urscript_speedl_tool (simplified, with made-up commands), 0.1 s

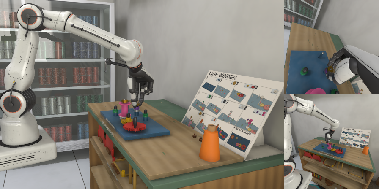R -23 288 1220, 0 100 0, 33 0 94, 20, tips 22 45 176, 33 86 178, 9 87 178, -14 57 91, -30 55 82. Base. Camera 389, 0 20 98, 100 -2 0

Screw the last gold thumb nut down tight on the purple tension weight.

speedl(in_tool([0.007, 0.004, 0.002, 0.00, 0.00, 1.22]), a=5)
rq_move(246)
set_thumb([0.002, -0.011, 0.007])
set_index([0.000, 0.000, 0.000])
set_middle([0.000, 0.000, 0.000])
set_ring([0.000, -0.001, -0.017])
set_little([0.002, 0.000, -0.016])
set_base([0.000, 0.000, 0.00])
